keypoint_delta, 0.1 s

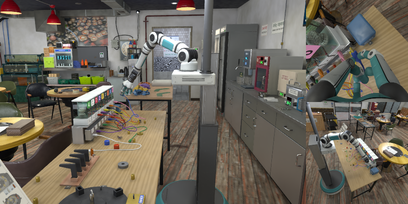R -291 394 2222, -52 85 10, 83 53 -17, 39, tips 0 28 100, 11 -1 143, 16 22 108, -16 22 108, -13 -1 143. Base. Camera 1418, 0 21 98, 100 1 0

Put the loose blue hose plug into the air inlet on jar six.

R519523528508504508500498506t500500499i486501492m500500501r500500500l513501492 B500500500
